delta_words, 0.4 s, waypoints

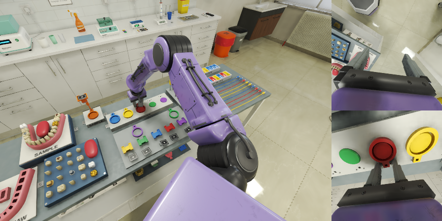R -173 613 604, -14 96 23, -87 0 -50, 34. L -533 306 -235, 0 100 0, -61 0 -80, 94. Base. Head -53 48. Camera 649, 0 75 66, 100 0 0

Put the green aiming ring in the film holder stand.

R right 2 up 22 near 1 L right 0 B500500500
